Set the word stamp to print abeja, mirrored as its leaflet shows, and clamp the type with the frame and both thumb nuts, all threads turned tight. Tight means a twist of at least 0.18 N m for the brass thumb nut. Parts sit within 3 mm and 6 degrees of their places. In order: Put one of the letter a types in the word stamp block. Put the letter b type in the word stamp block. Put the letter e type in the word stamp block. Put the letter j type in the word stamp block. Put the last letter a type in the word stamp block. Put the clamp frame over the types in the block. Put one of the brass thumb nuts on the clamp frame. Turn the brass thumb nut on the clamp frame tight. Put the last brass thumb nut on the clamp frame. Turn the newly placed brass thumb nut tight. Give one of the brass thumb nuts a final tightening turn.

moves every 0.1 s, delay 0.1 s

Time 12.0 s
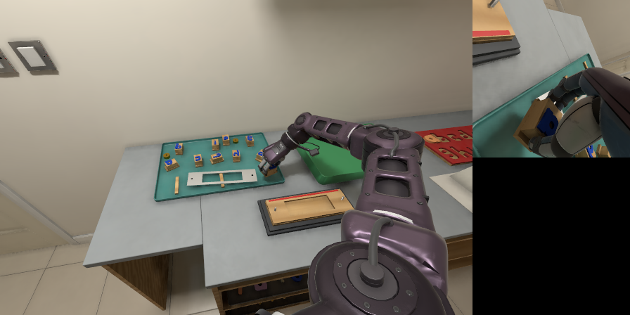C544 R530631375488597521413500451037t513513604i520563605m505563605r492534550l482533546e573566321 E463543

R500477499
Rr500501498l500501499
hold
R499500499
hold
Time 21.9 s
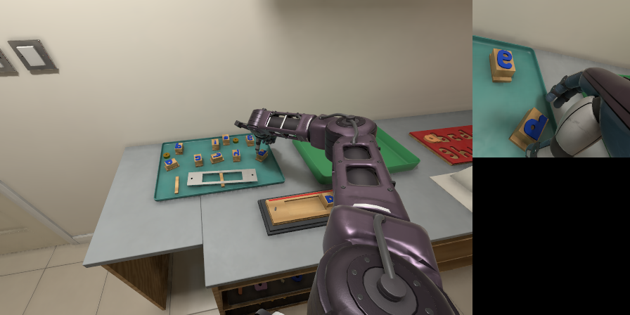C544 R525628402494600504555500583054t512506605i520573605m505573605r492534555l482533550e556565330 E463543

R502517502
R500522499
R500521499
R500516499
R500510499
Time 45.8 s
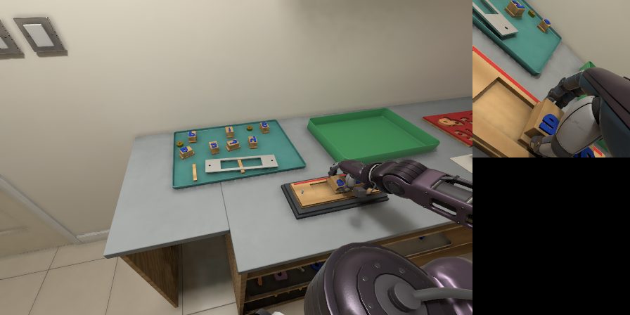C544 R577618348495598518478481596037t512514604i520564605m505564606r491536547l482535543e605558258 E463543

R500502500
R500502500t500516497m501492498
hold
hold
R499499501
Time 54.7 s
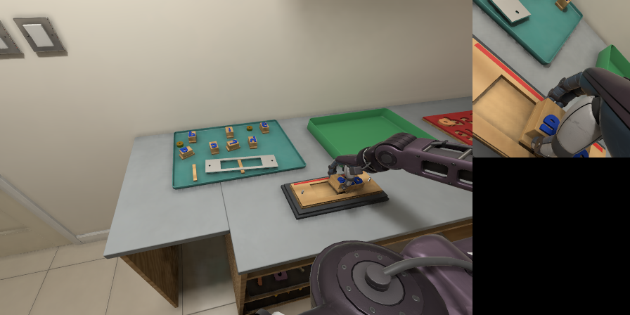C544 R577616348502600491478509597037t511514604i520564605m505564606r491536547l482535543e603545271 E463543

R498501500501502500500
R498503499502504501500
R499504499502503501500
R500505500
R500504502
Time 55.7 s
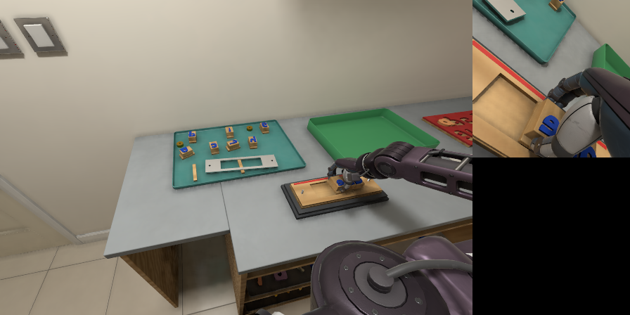C544 R577619348500600498481502598037t511513604i520563605m505563606r491536547l482535543e604547270 E463543

R499502499504500501500t501518497i499494499m500493498
R499502499
R500501500501500500500
R500502500
hold
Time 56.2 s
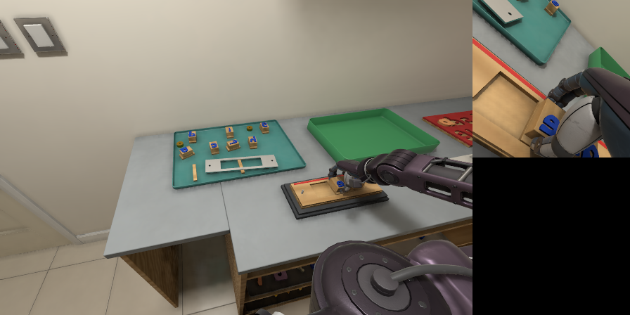C544 R577620348499600503481497598037t511513604i520563605m505563606r491536547l482535543e605548267 E463543

R500501500
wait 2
Rt501513498i500495499m500494498
Rt500504500i500498500m500498500
Rt500499500i500501500m500501500
Rt500497500i500503500m500503500
Rt500495500i500505500m500505500
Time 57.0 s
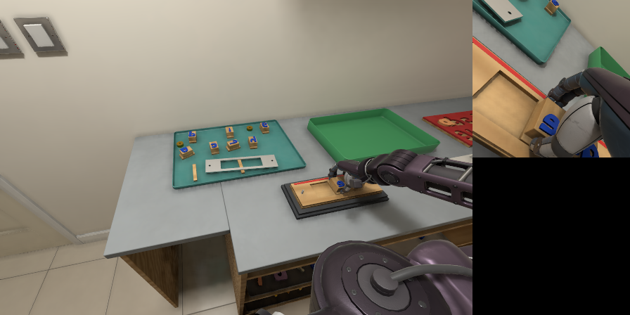C544 R578620348499600503481497598040t511512605i520565605m505565606r491536547l482535543e605548267 E463543

Rt500492500i500508500m500509500r500500503l500500502
Rt501492500m500507500r500499503l500499503
Rt501493500m500503500r500498506l500498505
Ri500501500r500499503l500499503
R498494500t501498499m500500499r500500503l500500502
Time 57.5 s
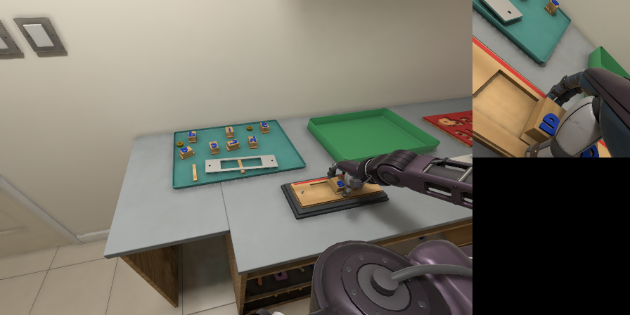C544 R578620348499600503481497598057t512503605i520573605m505573606r491534552l482533547e604548267 E463543

R498487500m500500499r500500502l501500501
R499478500t500502500l501500501e499491495
R497473502500498500500t500503500r500500502l500500501e499491496
R489478515500491498500l500500501
R480487529501483495500t500502500r500500501l500500501
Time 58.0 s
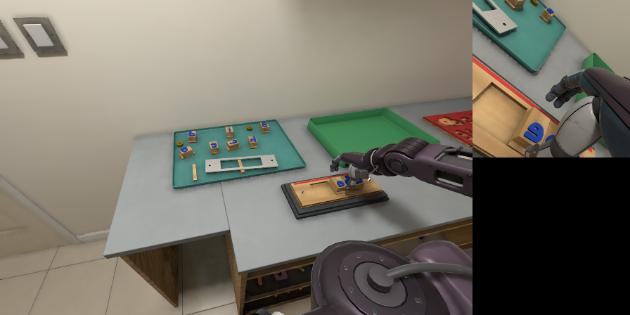C544 R577611348499600503479497598056t513504604i520573605m505573605r491534555l482533549e604545265 E463543

R468494540501475492500
R459494544502469491500
R452494542503466491500
R449494539505465491500
R448495536507465492500
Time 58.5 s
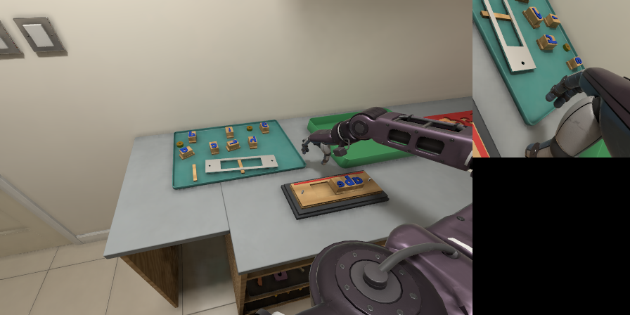C544 R559608368510599508435500576055t513506604i520573605m505573605r491534555l482533550e600548287 E463543

R448497534507465493500
R447498533507465494500
R446499532507466495500
R445500530508466497500
R445502528508467498500
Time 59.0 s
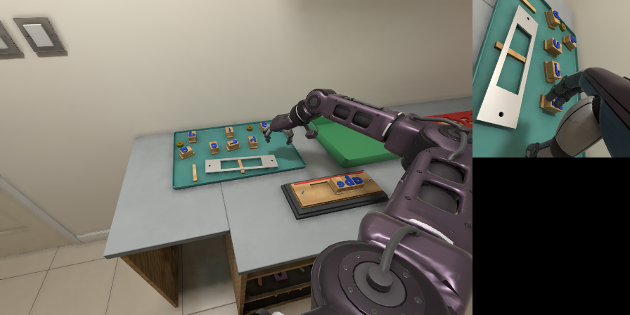C544 R533607386509596526403503525055t513506604i520573605m505573605r491534555l482533550e585557311 E463543

R445504526507467499500
R445505524506468500500e441510536
R445509520506470500500
R448510516506474500500
R458513508505480501500
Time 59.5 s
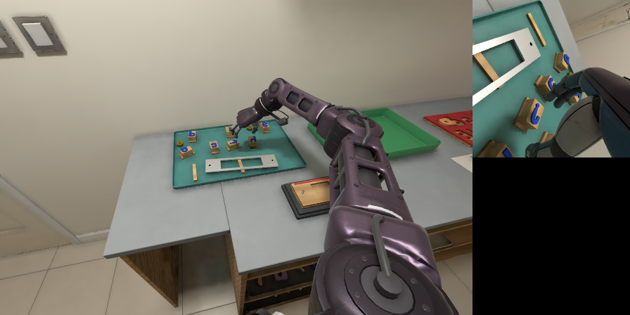C544 R504609399492593537405503470055t513506604i520573605m505573605r491534555l482533550e558563330 E463543

R471512502503486501500
R486507499502493500500
hold
hold
hold
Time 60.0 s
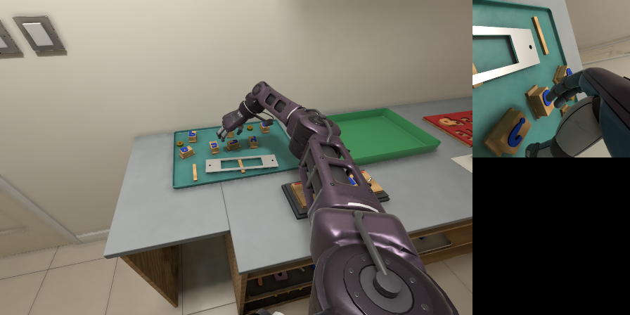C544 R494613400484591538411504454055t513506604i520573605m505573605r491534555l482533550e540566334 E463543

hold
hold
R501499498
R502499498
hold
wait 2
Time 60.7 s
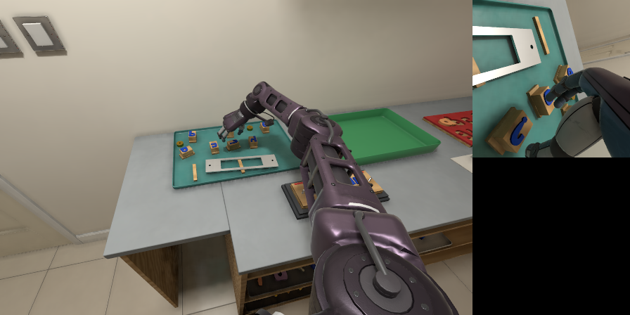C544 R494613400485591538411504455055t513506604i520573605m505573605r491534555l482533550e541567334 E463543

R502508502500501500500
R505518506500502500500
R505524505500502500500
R502522501
R500516499
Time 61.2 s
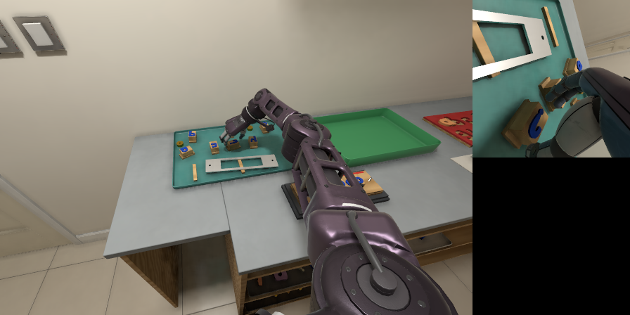C544 R496620402485591538410504456055t513506604i520573605m505573605r491534555l482533550e537569334 E463543

R500510499
hold
hold
hold
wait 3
R499498497
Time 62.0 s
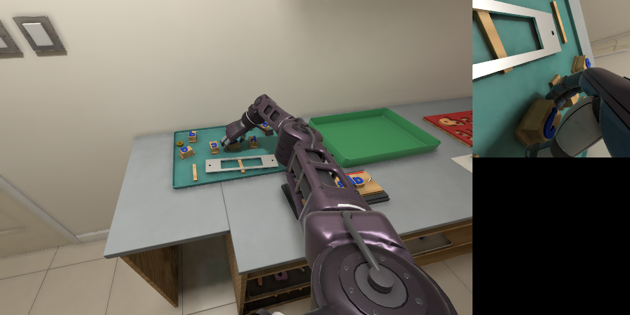C544 R496625403485591538410504456055t513506604i520573605m505573605r491534555l482533550e533572334 E463543

hold
R500499498
hold
hold
Rt500507500i500495500m500494500
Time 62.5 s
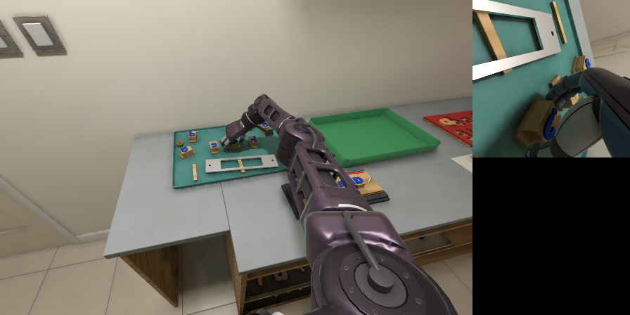C544 R496625402485591538410504456055t513506604i520573605m505573605r491534555l482533550e534572334 E463543

Rt500513500i500489500m500488500
Ri500489500m500488500
Rt500502500i500499500m500499500
Rt500508499i499499499m500499499r500500499l501500499
Rt501515497i499496499m500496498r500500497l501500498
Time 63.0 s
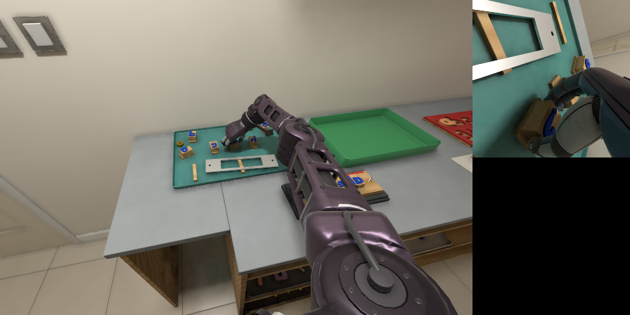C544 R496625402485591538410504456040t513513605i520566606m505565605r491534555l482533550e534572334 E463543

R500498498t501516497i499493499m500493498
R500493498t501516497i500491499m500491498l500500498
R500486498i500490499m500490498r500500498l500500498
R500476498r500500498
R500468498m499491498r500500498l500501498
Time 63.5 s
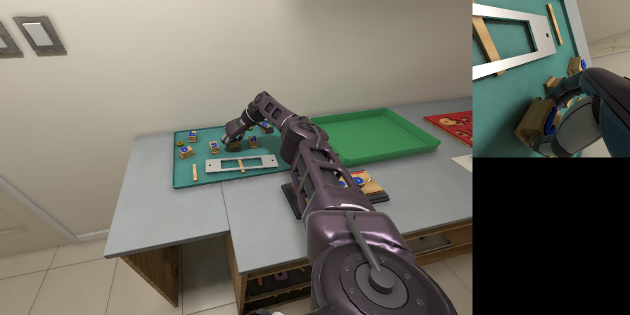C544 R496621402485591538410504456037t513515604i520565605m506565605r492534552l482533546e536571334 E463543

R501463498
R500464498i499492499r500500498l500501498
R500477498
R499490499
R500498499m500492498r500501498l500501499
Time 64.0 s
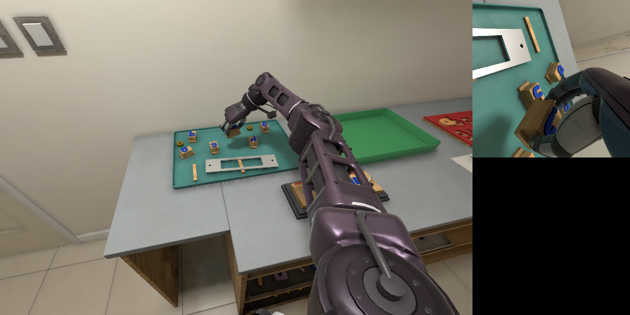C544 R496607402485591538410504457037t513515604i520565605m505565605r492534549l482534544e540564335 E463543

hold
hold
R511493497500505499500
R524486496500512498500e536491494
R535484491499518497500r500501499
R539486484498521497500
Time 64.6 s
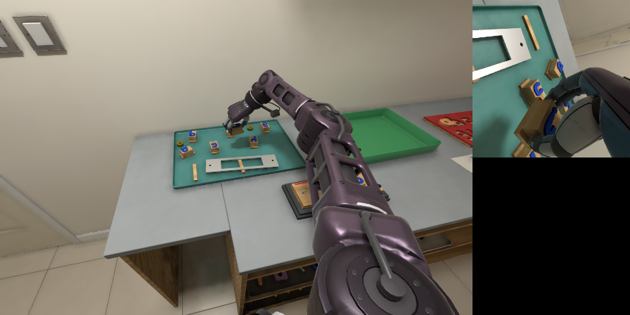C544 R501604402490592539407505463037t513515604i520565605m505565605r492535547l482535543e547562333 E463543

R543489477497525496500
R545490472497529496500
R546493467497532497500
R546496464497533497500
R546499461497534498500
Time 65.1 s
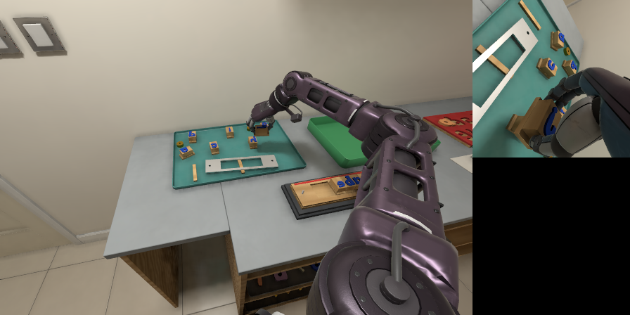C544 R524600391513593535401511509037t513515604i520565605m505565605r492536547l482535543e575558320 E463543

R545501460498535499500
R544502459500535499500e535495457
R543504458500535498500e529496457
R541507457501536498500e524495458
R540510456502536498500e520495459
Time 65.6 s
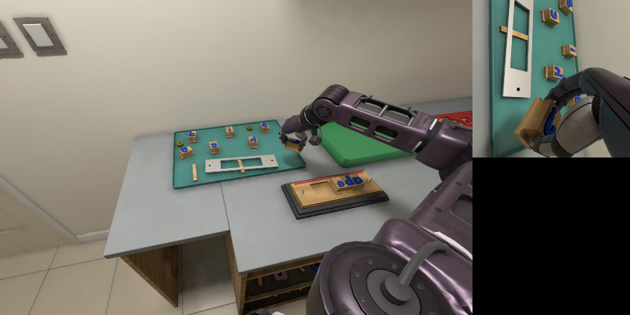C544 R548600371533593519424514563037t513515604i520565605m505565605r492536547l482535543e595555298 E463543

R537513455502535497500e516496462
R533515456501532497500e512497467
R524515463501525498500e508496474
R515512474500517499500e505493483
R506507486499509499500
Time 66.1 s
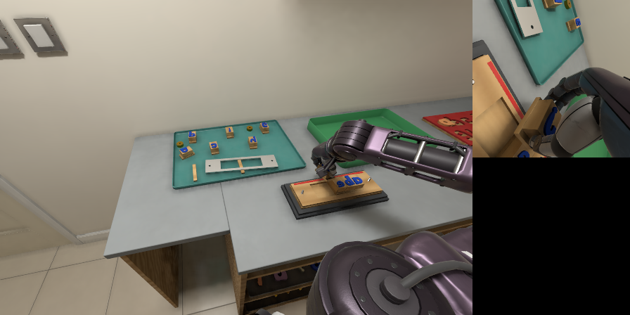C544 R566607348542591501470512595037t513515604i520565605m505565605r492536547l482535543e602553280 E463543

hold
hold
hold
R499500500
hold
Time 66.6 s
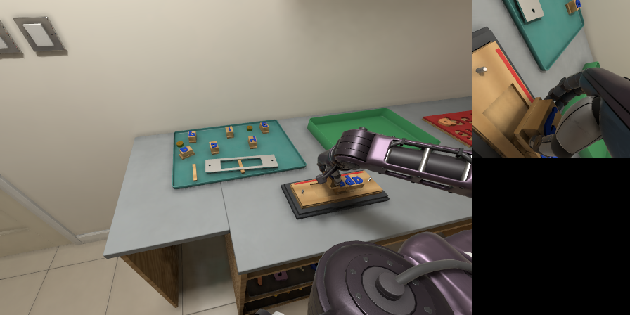C544 R568608345542590497478513597037t513515604i520565605m505565605r492536547l482535543e603551278 E463543

hold
R498501501
hold
R499501501
hold
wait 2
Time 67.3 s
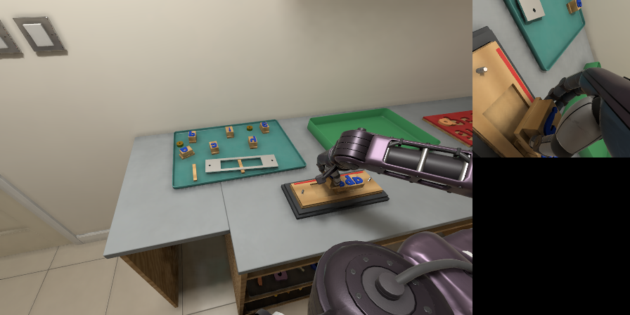C544 R568609345543590497478513597037t513515604i520565605m505565605r492536547l482535543e603551279 E463543

R499505500
R500511500501500500500
R501514500
R502514500
R501512500
R501510501
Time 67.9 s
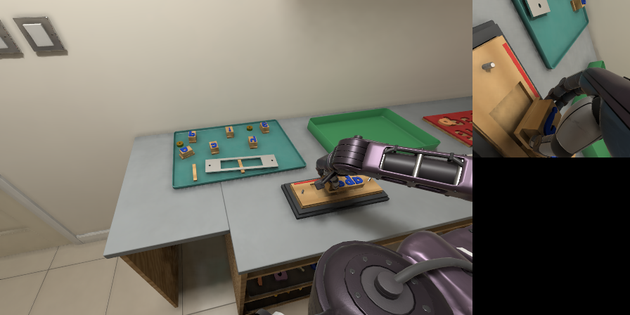C544 R569614345543590498478513597037t513515604i520565605m505565605r492536547l482535543e603551279 E463543

R500506502
R499503502
R499501501503500500500
R500502499506500501500
R500503498507500501500
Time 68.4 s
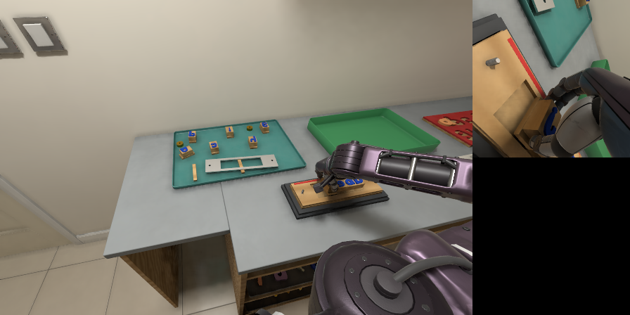C544 R569617346542591499478511597037t513515604i520565605m505564605r492536547l482535543e602552280 E463543

R500503498506500501500
R499502499504500501500
R500501499
R500501499501500500500
R501501500
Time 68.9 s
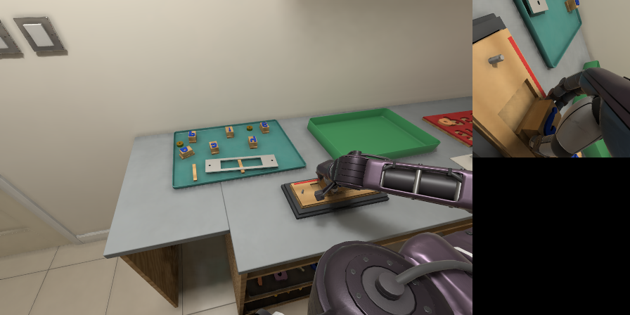C544 R570618346541591507478502597037t513515604i520565605m505564605r492536547l482535543e603552277 E463543

hold
R500500500
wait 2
Rt501509499i499496500m500496500
Rt500499500i500499500m500499500
Rt500498500i500502500m500502500
Rt500496500i500504500m500504500
Rt500492500i500508500m500508500r500500501l500500501
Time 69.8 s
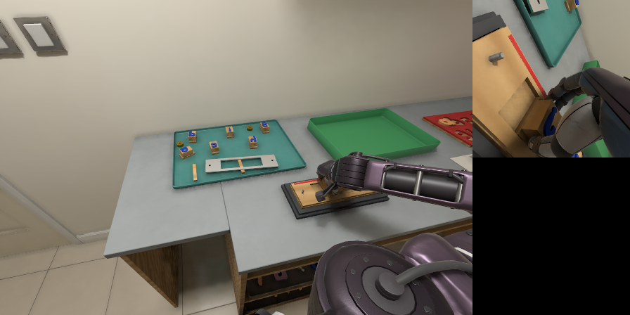C544 R570619346541591507478502597040t513513604i520566606m506565605r492536547l482535543e603552277 E463543

Ri500506500m500506500r500498505l501498504
Rt500496500r500499504l500499503
Rl500498504
R498497500r500500502l500499503
R498491500
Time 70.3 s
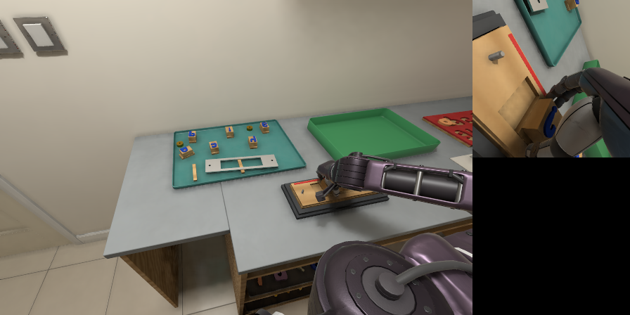C544 R570619345541591507478502598054t513506604i520573606m506573605r492534551l482534547e603552276 E463543

R499484499r500500502
R499478499r500500502l501500501
R499481500
R499489500r500500502
Rl500500501
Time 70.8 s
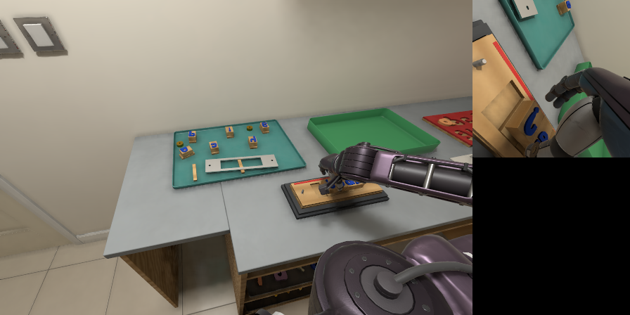C544 R570611345541591507478502598054t513506604i520573606m506573605r492534554l482533549e604550274 E463543

hold
hold
B500502503
B500509515
B499519530
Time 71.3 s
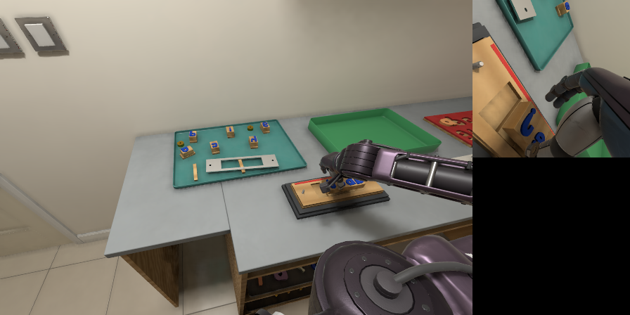C544 R570611345541591507478502598054t513506604i520573606m506573605r492534555l482533550e604550273 E463543

B497528545
B496534557
B496539565
B496542568
B495542568
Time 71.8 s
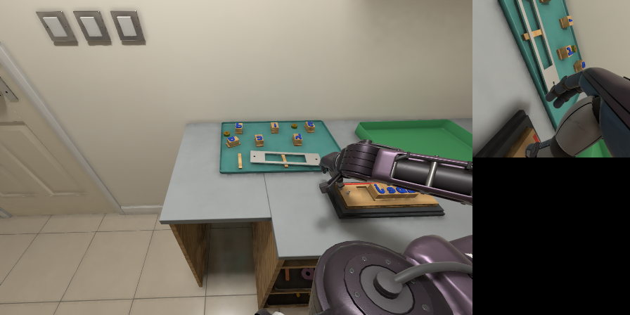C544 R570610345541591507478502598054t513506604i520573606m506573605r492534555l482533550e607550273 E463543

B495539565
B496534557
B498527545
B499519531
B499509515
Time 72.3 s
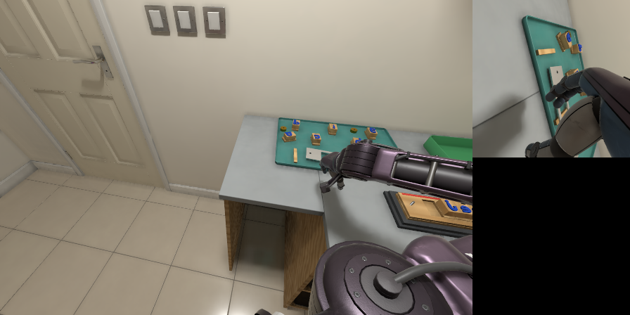C544 R570610346541591507478502598054t513506604i520573606m506573605r492534555l482533550e606550274 E463543

hold
hold
hold
hold
R494495517499507504500
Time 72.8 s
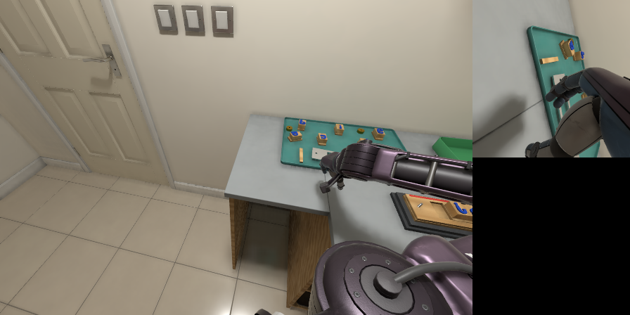C544 R570611345541591507478502598054t513506604i520573606m506573605r492534555l482533550e603550274 E463543

R493492537498516509500
R493491554498524514500
R494491561499529517500
R495492563502533518500
R496494563504535518500
